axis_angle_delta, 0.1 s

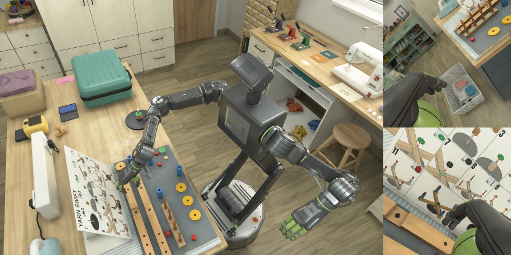R 641 -83 84, -2 0 -100, 99 -15 -2, 48, tips 15 15 124, 24 78 125, 6 78 125, -10 40 66, -21 39 60. L 202 475 205, 0 1 -100, -98 17 0, 96, tips 15 12 123, 21 -106 124, 4 -106 125, -13 -107 122, -28 -104 102. Base. Camera 752 596 1150, -38 -58 -72, -83 55 0

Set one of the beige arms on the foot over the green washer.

right position: 2.1 3.9 -1.3; rotation: 0.21 -0.60 -0.77 0.6; thumb: 0.1 0.0 0.0; index: 0.0 0.0 0.0; middle: 0.0 0.0 0.0; little: 0.1 0.0 0.0
left position: 0.0 0.0 0.0
base: 0.0 0.0 0.0
